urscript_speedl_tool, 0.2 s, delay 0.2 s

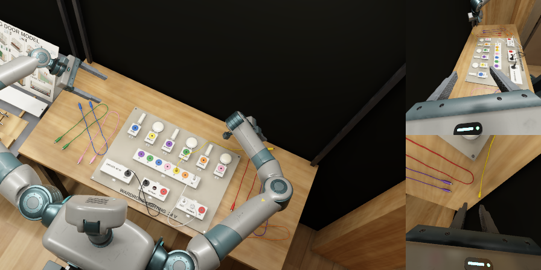R 443 1636 730, 61 79 1, -1 0 100, 37. L -257 1474 873, 80 59 -10, -12 0 -99, 99. Base. Camera 1751, 10 90 42, 99 -11 0

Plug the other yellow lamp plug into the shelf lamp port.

speedl(in_tool([0.008, 0.016, 0.067, -0.02, -0.05, -0.01]), a=5) # right
rq_move(182) # right
speedl(in_tool([0.000, 0.000, 0.000, 0.00, 0.00, 0.00]), a=5) # left
rq_move(57) # left
set_base([0.000, 0.000, 0.00])
